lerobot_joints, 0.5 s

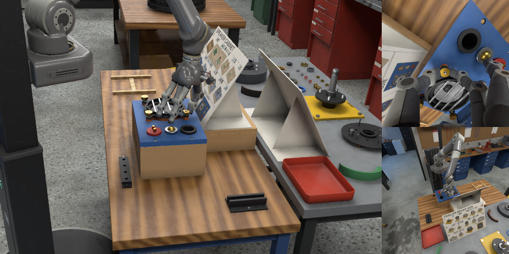R joints -17 48 -49 121 41 48 88, 446 -189 979, -8 -1 -100, -98 -20 8, 17, tips 0 -22 175, 30 95 176, 0 18 178, -30 97 176. Torso joints 918. Base. Camera -371 -1417 1694, 50 73 -47, 84 -54 5
{"j1.pos": -17.1, "j2.pos": 48.1, "j3.pos": -48.7, "j4.pos": 121.1, "j5.pos": 40.6, "j6.pos": 47.7, "j7.pos": 88.1, "grip.pos": 11, "thumb_x.pos": 0.0, "thumb_y.pos": -22.0, "thumb_z.pos": 175.0, "index_x.pos": 30.3, "index_y.pos": 95.0, "index_z.pos": 175.6, "middle_x.pos": 0.0, "middle_y.pos": 17.9, "middle_z.pos": 177.7, "ring_x.pos": -30.3, "ring_y.pos": 97.3, "ring_z.pos": 175.7, "t1.pos": 918.5, "forward.pos": 0.0, "left.pos": 0.0, "turn_left.pos": 0.0}

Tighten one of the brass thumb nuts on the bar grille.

{"j1.pos": -17.6, "j2.pos": 48.7, "j3.pos": -50.0, "j4.pos": 121.0, "j5.pos": 41.2, "j6.pos": 49.4, "j7.pos": 91.9, "grip.pos": 2, "thumb_x.pos": 0.0, "thumb_y.pos": -21.0, "thumb_z.pos": 175.0, "index_x.pos": 30.3, "index_y.pos": 95.1, "index_z.pos": 175.5, "middle_x.pos": 0.0, "middle_y.pos": 17.0, "middle_z.pos": 177.7, "ring_x.pos": -30.3, "ring_y.pos": 97.5, "ring_z.pos": 175.6, "t1.pos": 918.6, "forward.pos": 0.0, "left.pos": 0.0, "turn_left.pos": 0.0}
